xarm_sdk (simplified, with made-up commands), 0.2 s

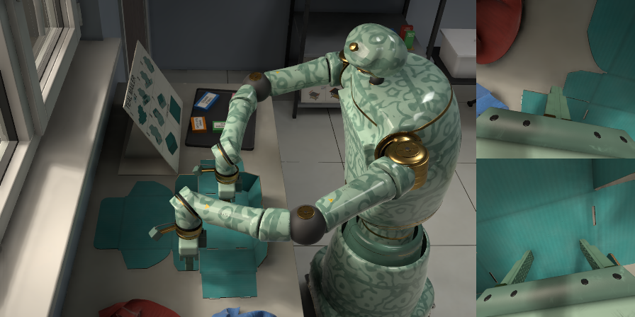R 546 38 736, -1 -1 -100, -6 -100 1, 90. L 666 279 766, 1 5 -100, -5 -100 -5, 0. Base. Camera 688 1274 1941, -11 -77 -63, -99 11 4
right.set_servo_cartesian([546.1, 38.3, 736.5, 179.6, 0.5, -3.5])
right.set_gripper_position(699)
left.set_servo_cartesian([666.2, 278.6, 766.4, -176.9, -0.3, -2.7])
left.set_gripper_position(0)
base.move(0.0, 0.0, 0.0)

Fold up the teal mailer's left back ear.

right.set_servo_cartesian([545.5, 38.3, 725.0, 179.8, 0.4, -3.4])
left.set_servo_cartesian([668.0, 281.3, 738.4, -176.2, -0.5, -2.8])
